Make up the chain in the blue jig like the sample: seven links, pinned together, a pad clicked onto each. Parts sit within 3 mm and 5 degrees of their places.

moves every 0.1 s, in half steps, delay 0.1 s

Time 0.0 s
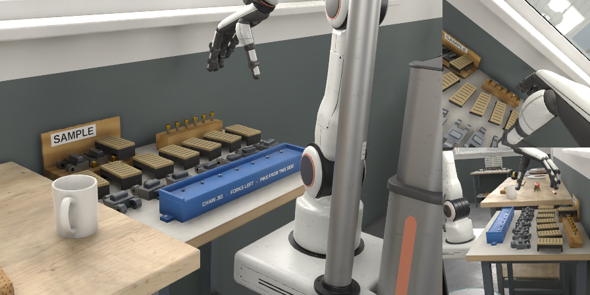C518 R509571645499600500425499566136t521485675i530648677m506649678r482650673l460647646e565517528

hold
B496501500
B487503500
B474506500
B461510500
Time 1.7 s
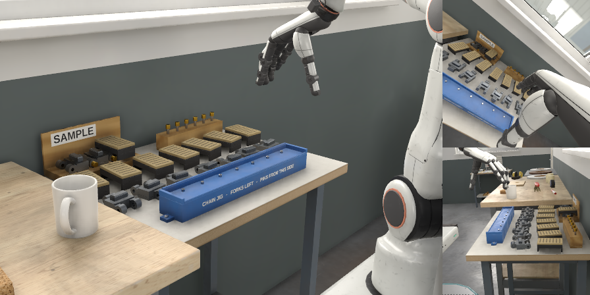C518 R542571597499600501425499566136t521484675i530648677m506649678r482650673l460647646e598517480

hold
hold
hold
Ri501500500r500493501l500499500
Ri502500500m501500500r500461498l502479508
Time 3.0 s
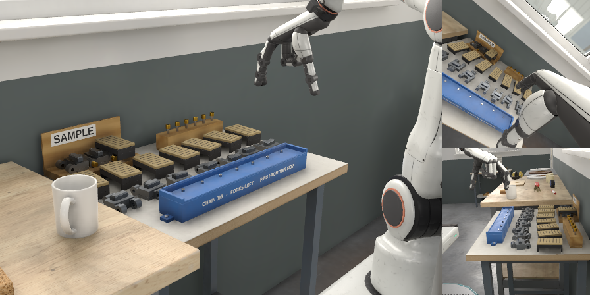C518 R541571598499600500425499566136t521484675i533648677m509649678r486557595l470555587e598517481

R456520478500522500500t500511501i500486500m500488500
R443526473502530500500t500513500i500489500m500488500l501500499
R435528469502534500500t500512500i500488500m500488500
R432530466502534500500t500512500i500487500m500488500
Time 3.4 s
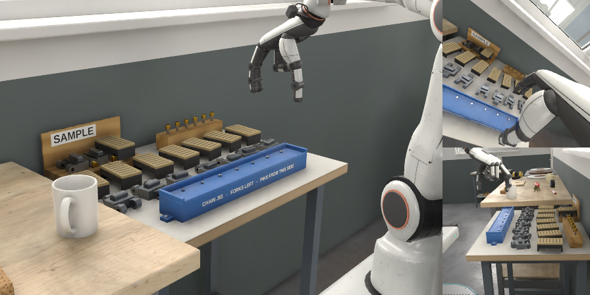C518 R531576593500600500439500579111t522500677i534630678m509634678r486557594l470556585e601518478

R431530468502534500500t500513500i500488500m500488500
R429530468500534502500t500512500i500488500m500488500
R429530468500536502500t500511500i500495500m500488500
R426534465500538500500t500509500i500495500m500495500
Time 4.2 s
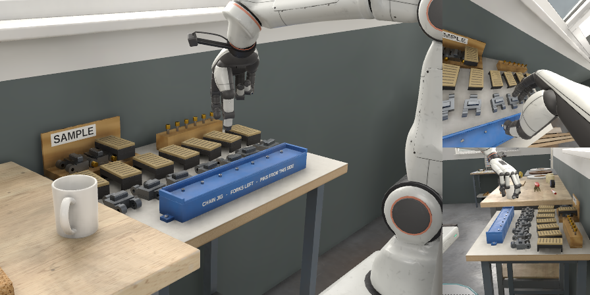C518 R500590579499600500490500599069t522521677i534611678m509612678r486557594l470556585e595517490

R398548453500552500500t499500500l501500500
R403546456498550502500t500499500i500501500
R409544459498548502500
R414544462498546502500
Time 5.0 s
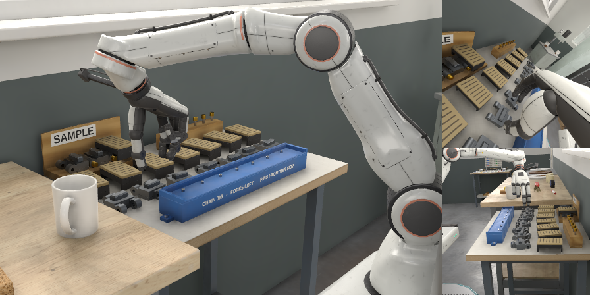C518 R460611561500600501557499582067t521522677i534610678m509611678r486557594l470556585e545534503

R504516501
R504502501
hold
hold
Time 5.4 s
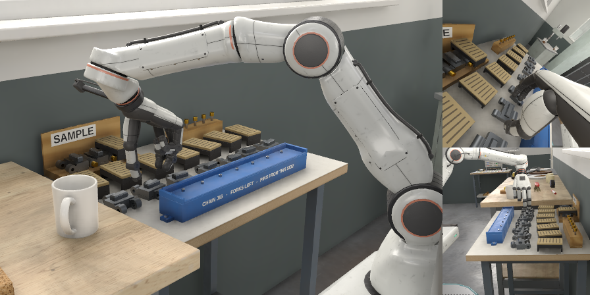C518 R459616560499600500559500580067t521522677i534610678m509611678r486557594l470556585e543535504

hold
hold
R506496501
hold
R504496501
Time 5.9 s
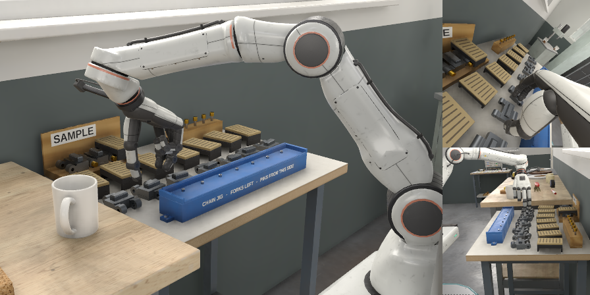C518 R459616560499600500559500581067t521522677i534610678m509611678r486557594l470556585e543535504

hold
hold
R504512501
R504526501498502500500
R504532501
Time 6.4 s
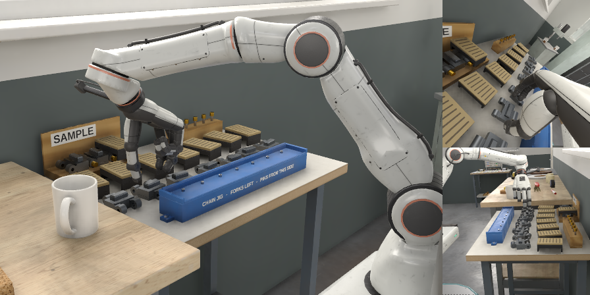C518 R459619560499600500560501580067t521522677i534610678m509611678r486557594l470556585e542536504

R504532501
R504530501
R502524500
R502512500
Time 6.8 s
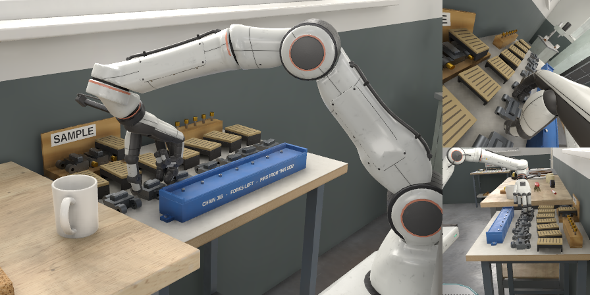C518 R460625561500600499560501580067t521522677i534610678m509611678r486557594l470556585e541537505

hold
hold
Rt500503500i500497500m500497500
Rt500505500i500495500m500495500
Rt500505500i500495500m500495500
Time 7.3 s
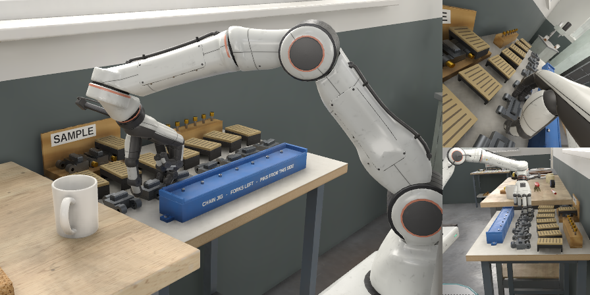C518 R459626561500600499560501580062t522524677i534608678m509608678r486557594l470556585e541537505

Rt500504500i500495500m500495500
Rt500504500i500495500m500495500
Rt500505499i500498499m500498499r500500499
Rt501515498i499494499m500495498r500500496l500500497
Rt501524495i499490498m500491497l500500496
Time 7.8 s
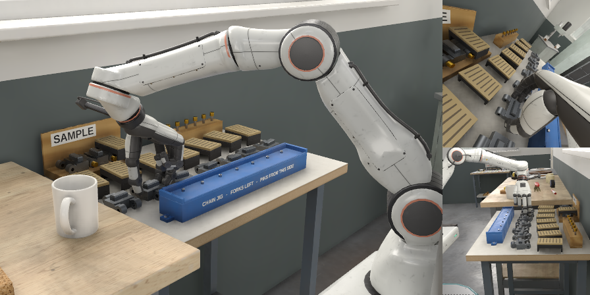C518 R459626561499600499560501580057t522526677i534604678m509604678r486557594l470556585e541537505

Rt502524495i499488498m500489497r500500496l501500496
Rt502525495i499486498m500487497r500500496l501501496
Rr500500496
Rr500501496l501501497
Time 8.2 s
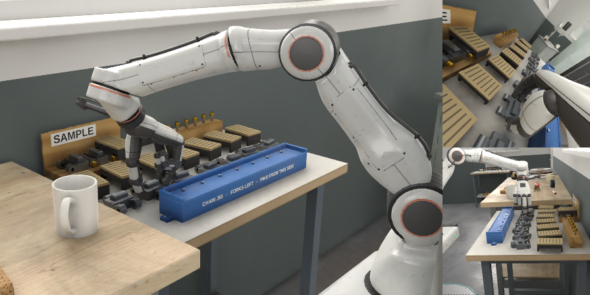C518 R459626561500600499560501580054t522529676i534604678m509604678r486557588l470556580e541537505

Rr500501496l500501497
R504494501
R504476501r499501496l500501497
R504454499500498500500
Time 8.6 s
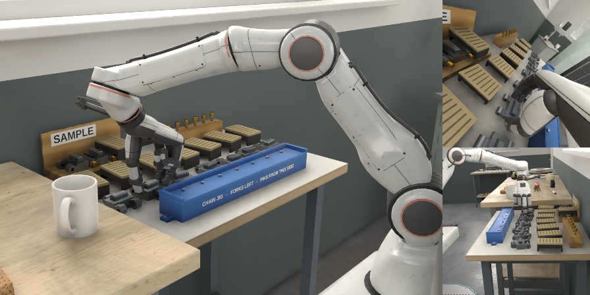C518 R460626561500600499560501580054t522528677i534604678m509604678r486558584l470558576e541537505

R508440493500486500500r500501497l500501498
R515436487500474500500r500502498l500501498
R526446477500458500500
R533460471500446500500
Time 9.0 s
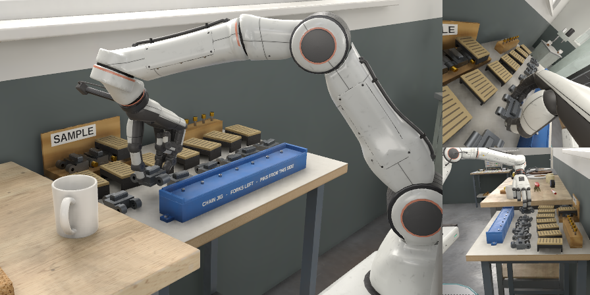C518 R461615559500600499552501586054t522528677i534604678m509604678r486559580l469559573e547532503

R536472469500440500500
R536476467500438500500
R536480469500440502500
R536480469500440502500
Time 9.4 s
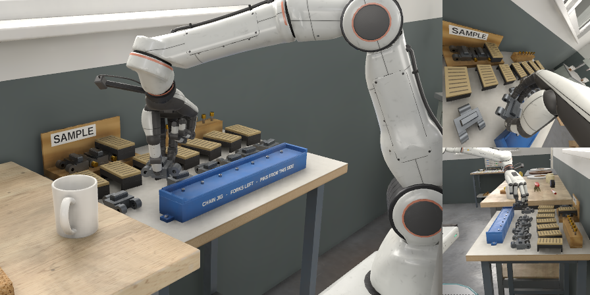C518 R469608552500600499504500600054t522528677i534603678m509604678r486560580l469559572e573520495

R538478467500438500500
R538478467500438500500
R538480469500438502500
R535482471500440502500
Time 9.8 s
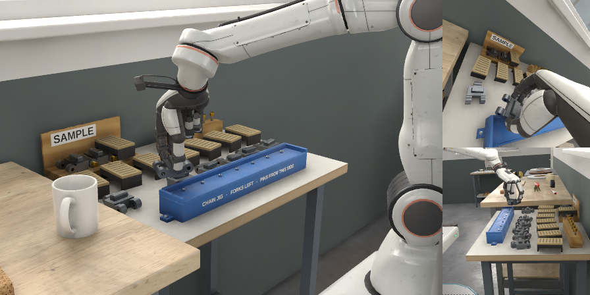C518 R476604545501600500457500590054t522528677i534603678m509604678r486560580l469559572e594517490

R532488474498448502500
R525498479498458502500
R517516487498474502500
R507528495498490500500
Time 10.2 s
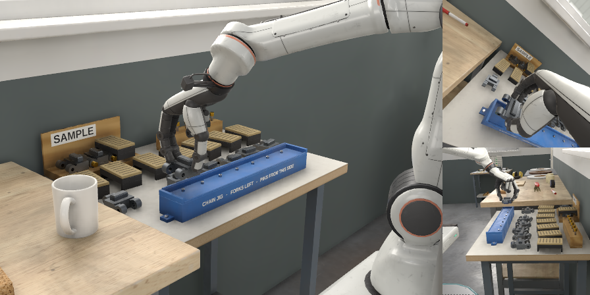C518 R482603540500600500429500570054t522528677i534603678m509604678r486560580l469559572e604517486

R502522498
R502508500500500500500
hold
hold
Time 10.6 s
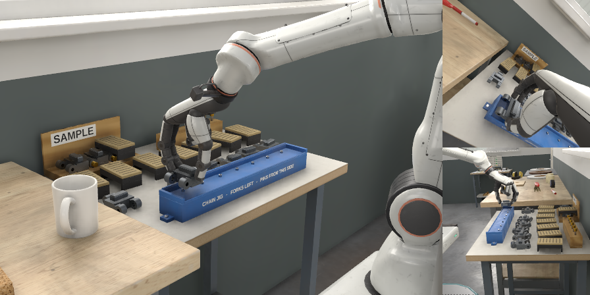C518 R483608539500600500426500567054t522528677i534603678m509604678r486560580l469559572e605517486

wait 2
R500496500
R498498500
hold
Rt503525494r499501499
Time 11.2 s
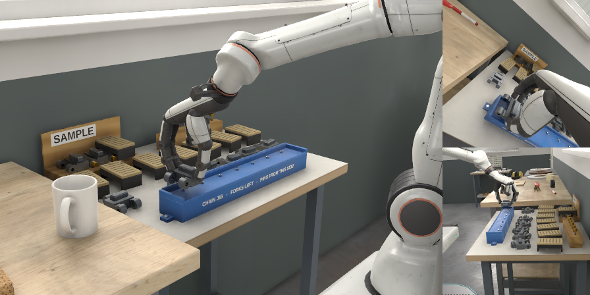C518 R482608539500600500426500567054t522528677i534603678m509604678r486560580l469559572e604517486

hold
hold
R503510503500500502500
R505522505
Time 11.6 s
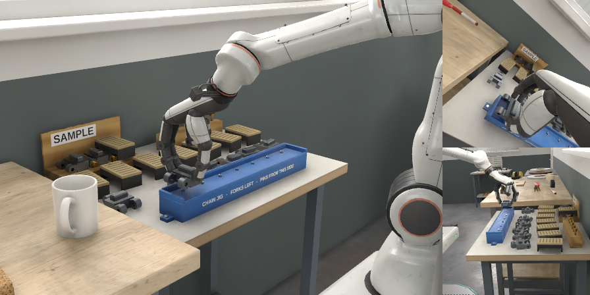C518 R482608539500600500426500567054t522528676i534604678m509604678r485561579l469559572e604517486

R503526505
R502522502
R502514500
hold
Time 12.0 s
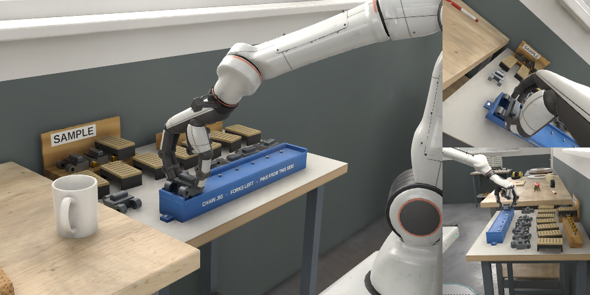C518 R482614539499600500426500567054t522528676i534604678m509604678r485561579l469559572e603517487

hold
Rt501519497i499490498m499491498
Rt500506499i500497499m500497499
Rt500499500i500501500m500501500
Rt500499500
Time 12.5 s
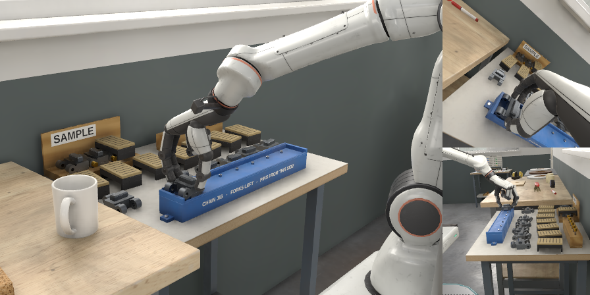C518 R482614539499600500426499567055t522527677i534604678m509604678r485561579l469559572e603517487

Rt500499500i500502500m500502500
Rt500498500i500503500m500502500
Rt500495500i500506500m500505500r500499502l500499502
Rm500505500r501496504
